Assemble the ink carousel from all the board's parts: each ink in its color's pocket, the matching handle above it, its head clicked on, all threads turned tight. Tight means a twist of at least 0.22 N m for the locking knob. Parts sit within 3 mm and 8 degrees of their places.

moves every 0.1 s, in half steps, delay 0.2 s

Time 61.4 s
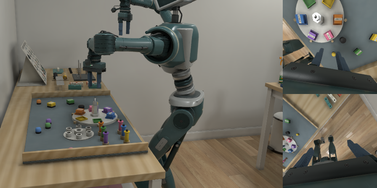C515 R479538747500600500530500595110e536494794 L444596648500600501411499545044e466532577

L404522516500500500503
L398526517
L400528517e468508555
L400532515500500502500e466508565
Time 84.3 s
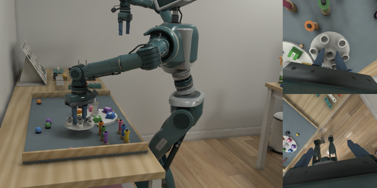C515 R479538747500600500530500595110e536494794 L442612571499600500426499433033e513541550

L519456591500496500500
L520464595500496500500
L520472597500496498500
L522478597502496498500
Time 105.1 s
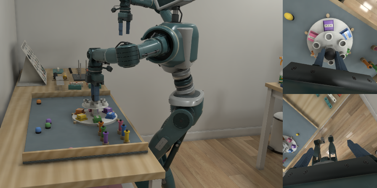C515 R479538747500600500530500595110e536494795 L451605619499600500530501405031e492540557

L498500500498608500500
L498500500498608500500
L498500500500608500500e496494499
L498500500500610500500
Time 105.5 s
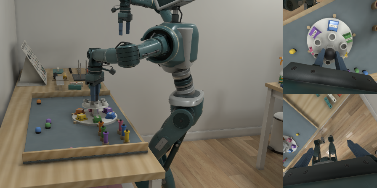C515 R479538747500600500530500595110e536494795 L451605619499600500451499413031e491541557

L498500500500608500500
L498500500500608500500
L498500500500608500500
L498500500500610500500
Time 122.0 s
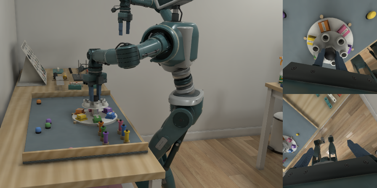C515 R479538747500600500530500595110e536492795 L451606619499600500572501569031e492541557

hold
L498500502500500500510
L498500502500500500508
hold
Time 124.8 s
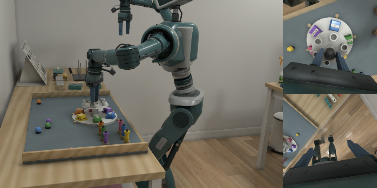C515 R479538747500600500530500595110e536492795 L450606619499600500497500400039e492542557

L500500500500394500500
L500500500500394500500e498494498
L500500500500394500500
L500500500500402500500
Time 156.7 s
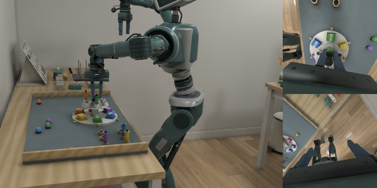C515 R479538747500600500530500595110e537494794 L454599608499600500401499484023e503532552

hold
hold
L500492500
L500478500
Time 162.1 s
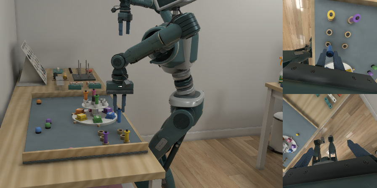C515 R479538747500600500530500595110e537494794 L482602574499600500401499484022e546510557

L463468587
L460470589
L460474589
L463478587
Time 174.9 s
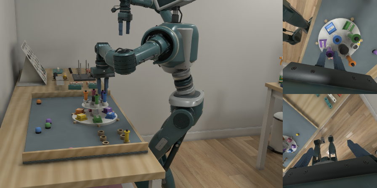C515 R479538747500600500530500595110e537493794 L459600628500600500413500451032e488548559

L500492500
L500478500
L503460494
L505444485
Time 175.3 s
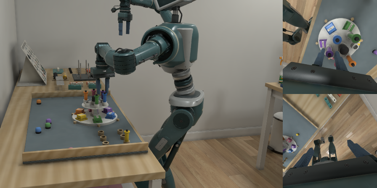C515 R479538747500600500530500595110e537493794 L459598628500600500413500451033e488547559

L512450464500500500503
L526474431
L536498411500500500503
L539510403
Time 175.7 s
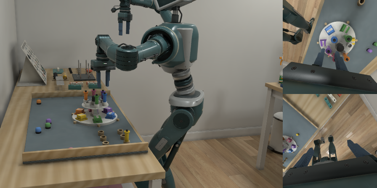C515 R479538747500600500530500595110e537493794 L460589624500600500413500451034e493541556

L537516403e628404498
L535516403
L538516401
L538516401
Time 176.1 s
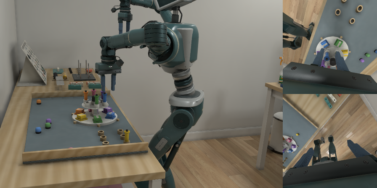C515 R479538747500600500530500595110e537494794 L470591601500600500413500451037e527514553

L537516403498500500503
L537518403
L537518403
L537518405e548498514
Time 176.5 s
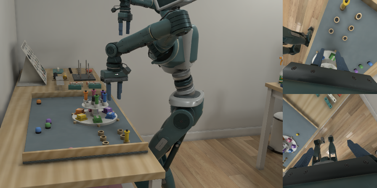C515 R479538747500600500530500595110e537494794 L478595580500600500413500451040e544506559

L537520405e543508510
L537524403
L533528414
L526530433
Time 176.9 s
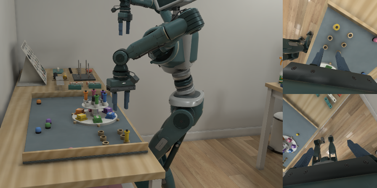C515 R479538747500600500530500595110e537494794 L487599558499600500413499451040e553507561

L515530458
L507530481
L501524494
L500516500
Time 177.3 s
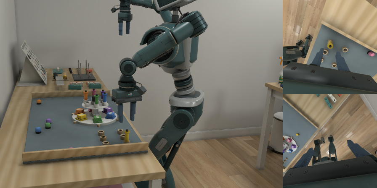C515 R479538747500600500530500595110e537494794 L492606546500600500413500451040e553509560

L500508500
hold
hold
hold
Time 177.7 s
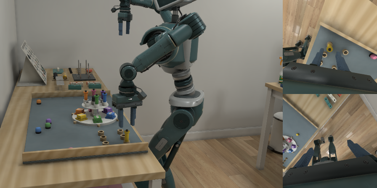C515 R479538747500600500530500595110e537494794 L492609546500600499413500451040e552510559

L500514500
L502528500
L502532500
L502530500
L500522500500500502500e497514493
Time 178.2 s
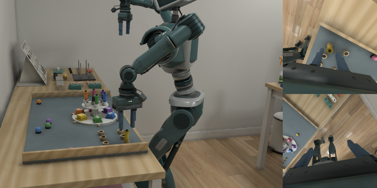C515 R479538747500600500530500595110e537494794 L493613546500600499413500451040e550512558

L498514500
L500506500
hold
hold
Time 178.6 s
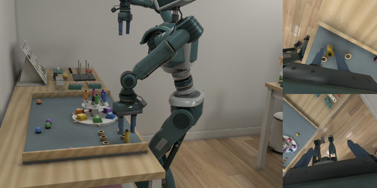C515 R479538747500600500530500595110e537493794 L492617545499600499413499451040e549514557

L500500500500500500474
hold
hold
hold
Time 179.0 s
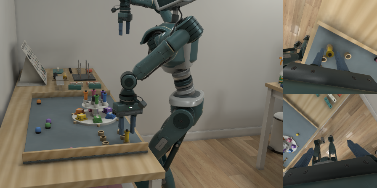C515 R479538747500600500530500595110e537494794 L493617546499600499413499451029e549514557

hold
hold
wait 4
L500488500
L500472502
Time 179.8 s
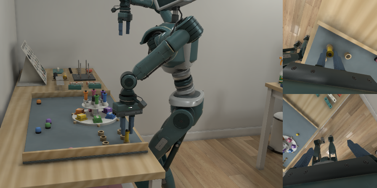C515 R479538747500600500530500595110e537494794 L493617546499600499413499451022e549514557

L492460513
L481454525
L468450543
L455450559e488490500
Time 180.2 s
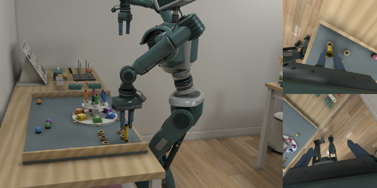C515 R479538747500600500530500595110e537494794 L491609548499600499413499451022e551510559

L447450570e479498494
L444452576
L444454578502500500500
L444456578
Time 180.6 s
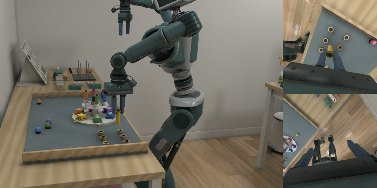C515 R479538747500600500530500595110e537494794 L479598563499600499413499451022e546508558

L442456577
L442458579
L442460579
L442464579
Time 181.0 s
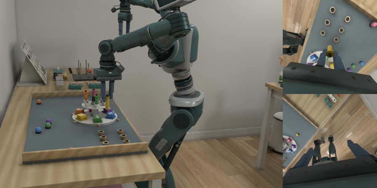C515 R479538747500600500530500595110e537494794 L467588580499600500413499451022e534511555

L439470581e403558487
L437476582e390578493
L437494582e381596506
L442514577
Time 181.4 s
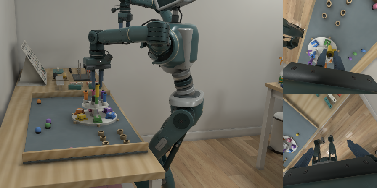C515 R479538747500600500530500595110e537494794 L455581596499600500413499451022e519518552

L457536560500502500500
L478550535
L491546515
L497534504
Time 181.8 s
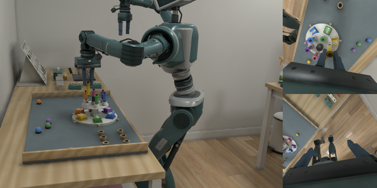C515 R479538747500600500530500595110e537493794 L444586610499600500413500451022e496538555

L500522500
L500512500
hold
hold
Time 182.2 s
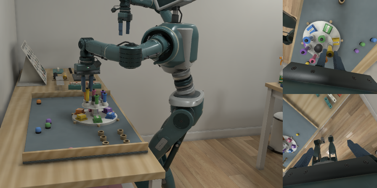C515 R479538747500600500530500595110e537493794 L443593611499600500413499451022e494541555

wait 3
L500502500
L498506500
L498508500
L500510500
L500510500
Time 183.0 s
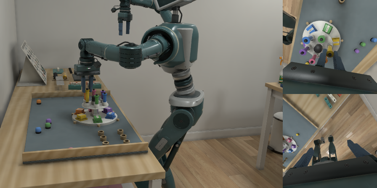C515 R479538747500600500530500595110e537493794 L443594611499600500413499451022e494541556

L500510500
L500510500
L500510500
L500510500
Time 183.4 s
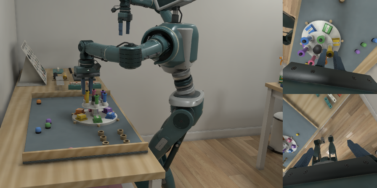C515 R479538747500600500530500595110e537493794 L443596611499600500413499451022e494541556

L500510500
L500510500
L500510500
L500508500
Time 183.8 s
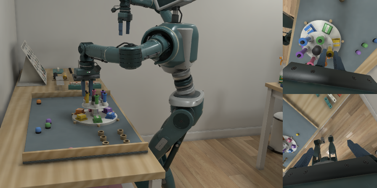C515 R479538747500600500530500595110e537493794 L443598611499600500413499451022e494542556

L500504500
hold
hold
L500500500
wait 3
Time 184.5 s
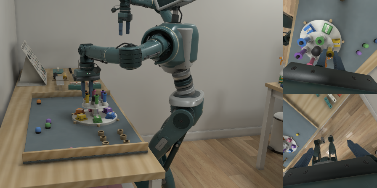C515 R479538747500600500530500595110e537494794 L443599611499600500413499451022e494542556

L500500500500500500511
hold
hold
hold
L500496500
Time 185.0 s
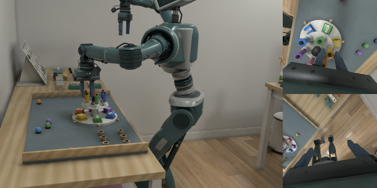C515 R479538747500600500530500595110e537493794 L443599611499600500413499451033e494542556

L500484500
L498466500
L492448497
L475452490500500500503
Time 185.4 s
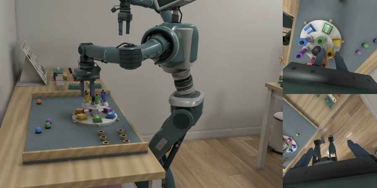C515 R479538747500600500530500595110e537493794 L443597611499600500413499451033e494541556

L447490481
L422528472
L414546469
L416550467500500500504
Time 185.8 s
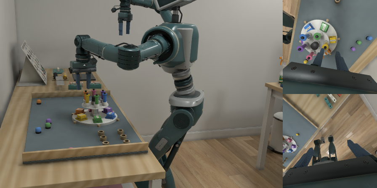C515 R479538747500600500530500595110e537493794 L434591607499600500413499451036e489546558

L416552467
L414554467
L416556469
L426556473
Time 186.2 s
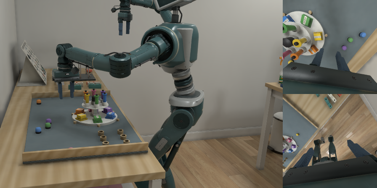C515 R479538747500600500530500595110e537493794 L416602600500600501413501451040e481555565

L447554481497500504500
L468548486
L485536493
L494526497
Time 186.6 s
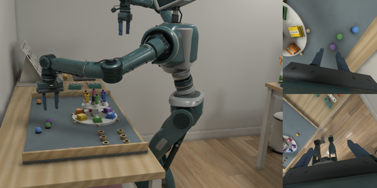C515 R479538747500600500530500595110e537493794 L402614595500600500413500451040e474561573

L500516500
L500508500
L500502500
hold
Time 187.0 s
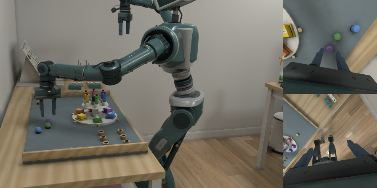C515 R479538747500600500530500595110e537493794 L401618594499600500413499451040e474562574

hold
L500508500
L500518500
L500528502
L498532500
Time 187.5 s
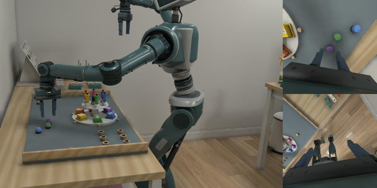C515 R479538747500600500530500595110e537493794 L401619594499600500413499451040e474562574

L500528500
L500522500
L500514500
L500508500
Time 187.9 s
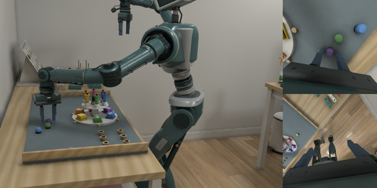C515 R479538747500600500530500595110e537493794 L401626594499600500413499451040e474565575

hold
hold
L500500500500500498473
hold
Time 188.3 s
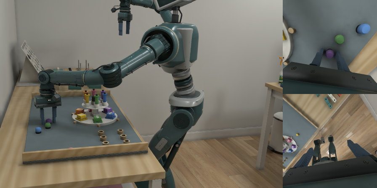C515 R479538747500600500530500595110e537493794 L401628594499600500413499451040e474565575

hold
hold
hold
hold
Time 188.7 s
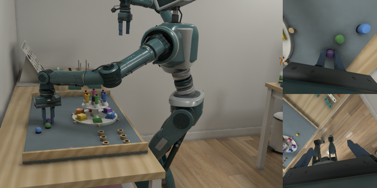C515 R479538747500600500530500595110e537493794 L401628594500600500413500451023e474565576

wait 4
L500486500
L502472502
L507456505
L515444509
